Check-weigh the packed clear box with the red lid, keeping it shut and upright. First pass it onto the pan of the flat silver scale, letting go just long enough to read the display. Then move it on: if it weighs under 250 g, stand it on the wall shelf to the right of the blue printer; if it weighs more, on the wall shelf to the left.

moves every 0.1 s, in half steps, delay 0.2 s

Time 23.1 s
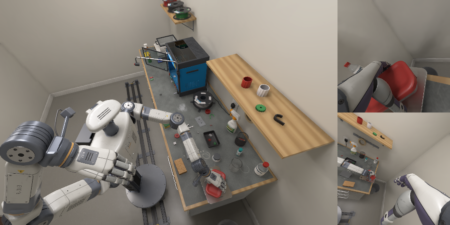C550 R447612292500600500600500494096t515488623i521606624m504606625r487607622l472604602e381628263 L547779318510599494414511549096t516510623i521389621m504401625r487398621l472395602e492714409

Lt498476502
Lr501507501
Lt497476502
hold
hold
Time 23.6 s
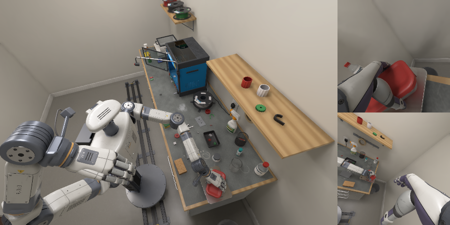C550 R447612292500600500600500494096t515488623i521606624m504606625r487607622l472604602e381628263 L547779318510599494414511549095t516506624i521390621m504401625r487399621l472396602e492714409

R500496500 L500498500
R500486500e500486500 L500488500e500486500
R500472500e500472500 L500472500e500470500
R500456500e500458500 L500454500t496476502m501512500r501506501e500456500
R498446500e502450506 L500442500e502448502
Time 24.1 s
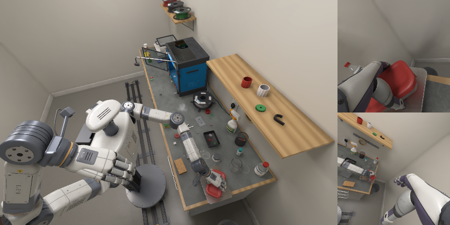C550 R447610292500600500600500495096t515488623i521606624m504606625r487607622l472604602e381625263 L548776318510599494414511549094t516506624i521391621m504401625r487399621l472395602e492711409

R498444500e502448506 L498440500e502448502
R500450502e502452502 L500448500e500450502
R500454502e500454500 L500454500e500454500
R500456500e500454500 L500456500e500454500
R500456498e498454500 L500454500e500454500
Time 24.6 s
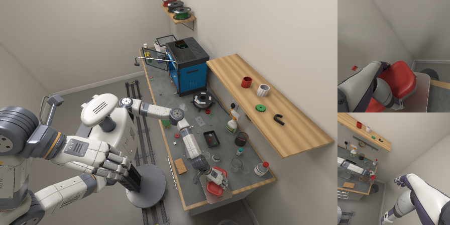C550 R447598292500600500600500495096t515488623i521606624m504606625r487607622l472604602e382614264 L547765318510599494414511549094t515506624i521391621m504401626r487399621l472395602e492700409

R498454500e500454500 L498454500t497477502i501512504l500502501e500454500
R498452500e500454500 L500452500e500454500
R500454502e500454498 L500454500e500454500
R500454500e500454498 L500452500e500452500
R500460500e498456496 L500458500e500456500
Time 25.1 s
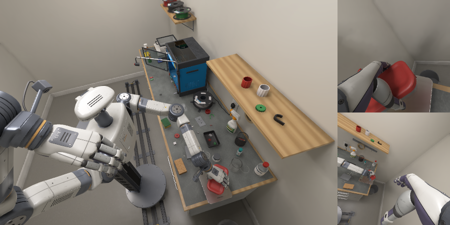C550 R447587292500600500600500495096t515488623i521606624m504606625r487607622l472604602e382602264 L547753318510599494414511549095t515506624i521391621m504402626r487399621l472395602e492688409

R500468500e496464492 L500468500e498462498
Re496478492 L500484500e498478498
hold
R500500498
hold
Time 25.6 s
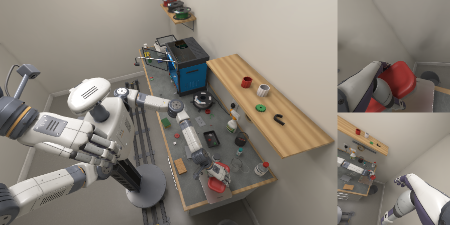C550 R447580292500600500600500494096t515488623i521606624m504606625r487607622l472604602e381595262 L547746318510599494414511549095t515506624i521391621m504402626r487399621l472395602e492681409

Lt497478502i500512503r500507502
hold
L498492506
L499480518500498500500e503506524
L500466534500496500500e505504544
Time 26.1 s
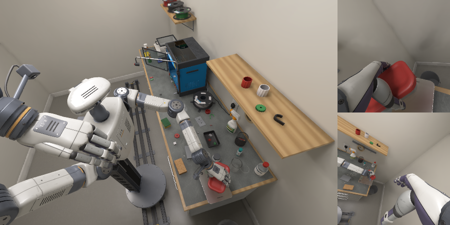C550 R447580292500600500600500494096t515488623i521606624m504606625r487607622l472604602e381595263 L547746319510599494414511549094t515506624i521392621m504402626r487398622l472396602e492681409

L499452550500494500500
L500438562500492500500
L500426572500488500500
L499420578500486502500
L499416582500484502500t497479502i500510503r501508502l500503502e504452574
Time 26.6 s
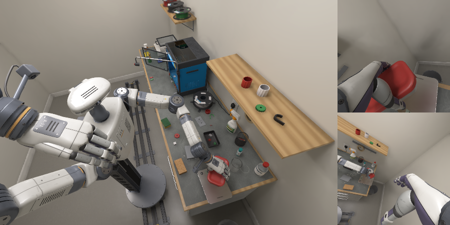C550 R447580292500600500600500494096t515488623i521606624m504606625r487607622l472604602e381595263 L548734331510599495411511544094t515506624i521392621m504402626r487398622l472396602e494678423

L499414584500484500500e500450574
L499414586500482500500e496446572
L499414586500480500500l500505503
L499414586500480502500
L499416584500480502500
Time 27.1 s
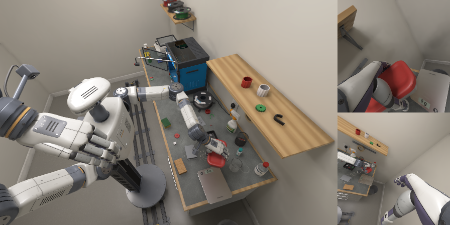C550 R447580292500600500600500494096t515488623i521606624m504606625r487607622l472604602e381596263 L547714351511599496405512530094t515506624i521392621m504402626r487399622l472396603e494667441

L499414584502478502500r500507501l501506503
L499416584502478500500
L499414584502478500500e479452551
L501414584500478500500e477454549
L501414584500478500500e475456548
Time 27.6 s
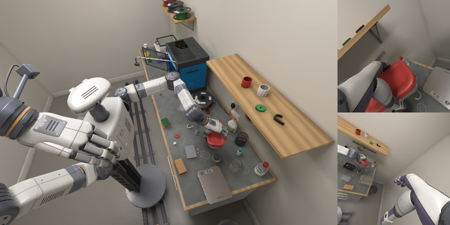C550 R447580292500600500600500495096t515488623i521606624m504606625r487607622l472604602e381596263 L547694372511599498402511513094t515506624i521392621m504402626r487399622l472397603e489657455

L499418584500478500500e474458542
L499416584500480500500
L499416584502480502500
L499414584502480502500
L499414584500480500500
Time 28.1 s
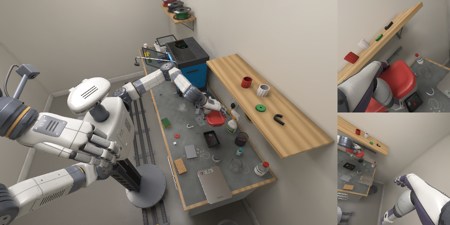C550 R447580292500600500600500494096t515488623i521606624m504606625r487607622l472604602e381596263 L547675390512599499401512497094t515506624i521392621m504402626r487399622l472397603e483647466

L499414584500482500500t495480502m501512500r501507501l501505502e468458532
L501416584500484500500e466454530
L503416586502484500500l501503501e468458526
L507422588502486500500r501508501l501501500e473472522
L518426591502488500500e477478517
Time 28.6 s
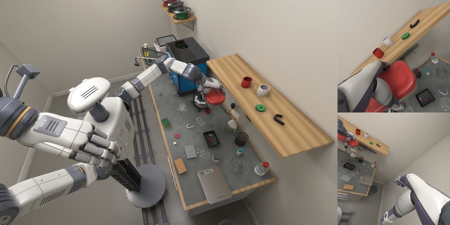C550 R447580292500600500600500494096t515488623i521606624m504606625r487607622l472604602e381595263 L547655411511599501402511482094t515506624i521392621m504402626r487399622l472397603e476638473

L532436594500490500500e481482513
L546448597
L558462595
L570476594
L577490586
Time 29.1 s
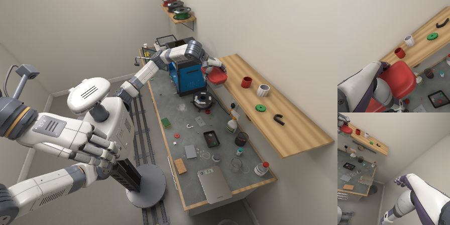C550 R447580292500600500600500494096t515488623i521606624m504606625r487607622l472604602e381596263 L555639436510599502404511474094t514506624i521392621m504402626r487399622l472396602e472634476

L583502579
L582508571
L578510563t497480502i501510503l499503502
L565514552
L550524539
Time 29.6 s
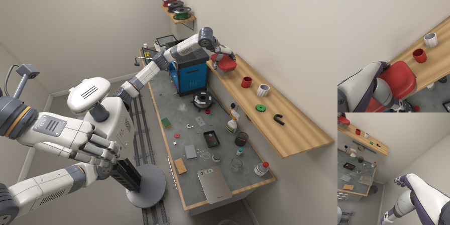C550 R447580292500600500600500494096t515488623i521606624m504606625r487607622l472604602e381596263 L574638455510599502404510474094t514506624i521392621m504402626r487399622l472396602e477634469

L538532526
L523532515
L512524505
L504514502
Lt498480502r500509502l501503501
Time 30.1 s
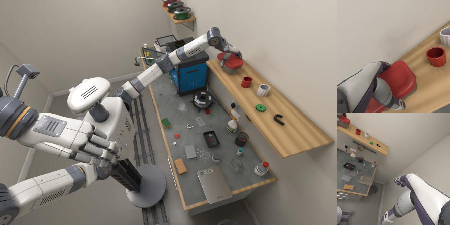C550 R447580292500600500600500494096t515488623i521606624m504606625r487607622l472604602e381596263 L583644461511599502404511474094t514506624i521392621m504402626r487399622l471397603e481636464

hold
hold
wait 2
L500500500
L500504500
L500508500
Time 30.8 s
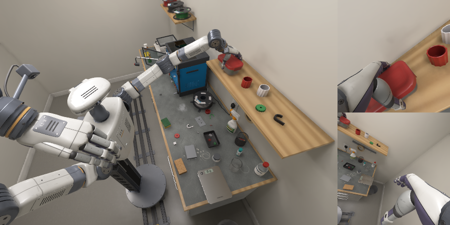C550 R447580292500600500600500494096t515488623i521606624m504606625r487607622l472604602e381596263 L583646461511599502404511474094t515506624i521392621m504402626r487399622l472397602e481637465

L500510500
L500512500
L500512498
L498514498
L498514500
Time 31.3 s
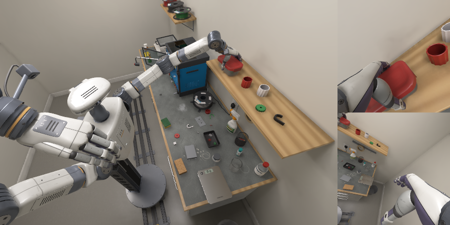C550 R447580292500600500600500494096t515488623i521606624m504606625r487607622l472604602e381596263 L583648461511599502404511474094t515506624i521392621m504402626r487399622l472397602e480638466

L500498500
L502498500
hold
hold
hold
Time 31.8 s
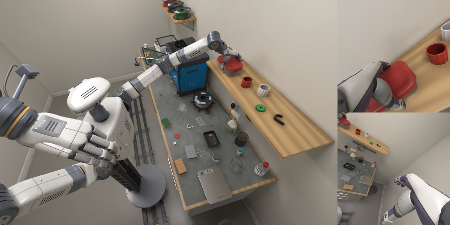C550 R447580292500600500600500494096t515488623i521606624m504606625r487607622l472604602e381596263 L583648461511599503404512474094t515506624i521392621m504402626r487399622l472397602e480638466

hold
Lt497486502i500507502m500508500r501506501l500502501
Lt499496501i500502501m500502500r500502500l500501500
Lt500501500i500499499m500499500r500499500l500499499
Lt500502500i500497498m500497500r500497500l500496498
Lt499504499i500495496m500494500r500495500l500494497
Lt499515494i500482487m500483493r501485493l499486489
Lt501522487i500483488m500480489r501485491l499489491
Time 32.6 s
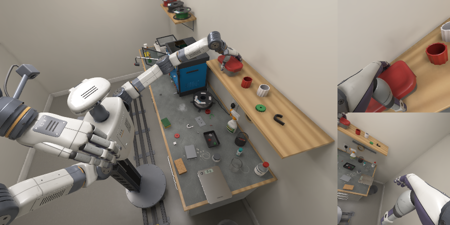C550 R447580292500600500600500494096t515488623i521606624m504606625r487607622l472604602e381595263 L583648461511599502404511474096t516512623i521386617m504396625r486393621l472390599e480638466

Lt499515490m500486491
Lt496504496i500499500m500495496r500494496l501500499
Lt499498501i500504505r500498499l501501501
Li500507507
Li500506505
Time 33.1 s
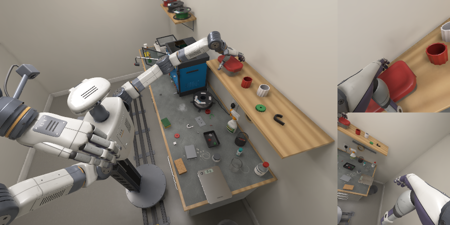C550 R447580292500600500600500494096t515488623i521606624m504606625r487607622l472604602e381596263 L583648461511599502404511474096t514528614i521374611m504379615r487378612l472382591e480638466

hold
hold
L500494500t500505496i500492493m500491493r500491492l498493492
L500474500t501508493
L494448498i500493494
L473430492t500504496
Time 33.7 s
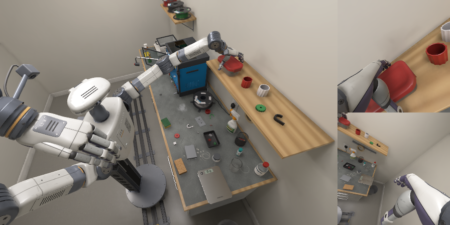C550 R447580292500600500600500494096t515488623i521606624m504606625r487607622l472604602e381596263 L583647461511599502404511474096t515531612i521374611m504374612r487373608l471378588e481637465

L447426485t500502498
L414442477
L392464474e447502577
L382478473e443506578
L382482471e446506565
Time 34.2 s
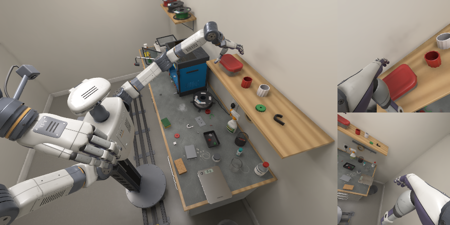C550 R447580291500600500600500494096t515488623i521606624m504606625r487607622l472604602e381596263 L569632457512599503404512474096t515536607i521370607m504370608r487369605l470376585e474633472

L386482469e451504553
L394482468
L408484473
L427488478
L455494489
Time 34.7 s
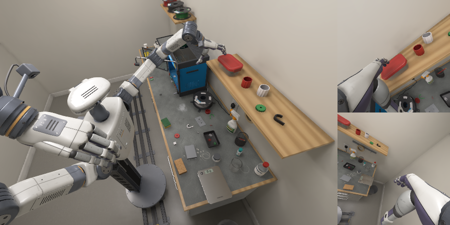C550 R447580292500600500600500494096t515488623i521606624m504606625r487607622l472604602e381596263 L545628451512599503404512474096t515536606i521370607m504370608r487369605l470376585e463634484

hold
hold
hold
L502500500
hold
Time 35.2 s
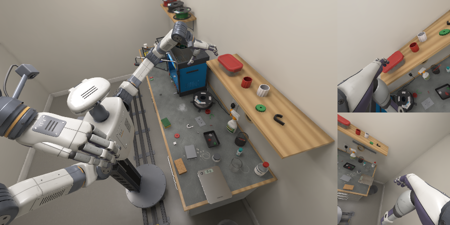C550 R447580292500600500600500494096t515488623i521606624m504606625r487607622l472604602e381596263 L537627449511599502404511474096t515536606i521370607m504370608r487369605l470376585e461634486

hold
hold
hold
hold
hold
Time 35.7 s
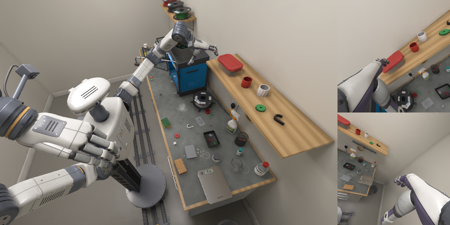C550 R447580292500600500600500494096t515488623i521606624m504606625r487607622l472604602e381596263 L537627449511599502404511474096t515536606i521370607m504370608r487369605l470376585e461634486

hold
hold
hold
hold
hold
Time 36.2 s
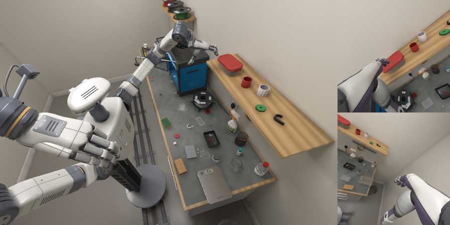C550 R447580292500600500600500494096t515488623i521606624m504606625r487607622l472604602e381596263 L537627449511599502404511474096t515536606i521370607m504370608r487369605l470376585e461634486

hold
hold
hold
hold
hold
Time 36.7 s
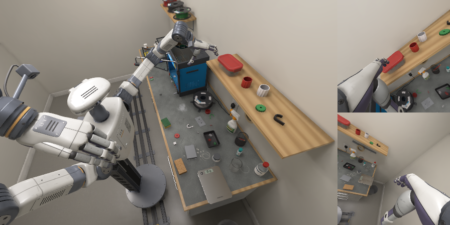C550 R447580292500600500600500494096t515488623i521606624m504606625r487607622l472604602e381596263 L537627449511599502404511474096t515536606i521370607m504370608r487369605l470376585e461634486

done
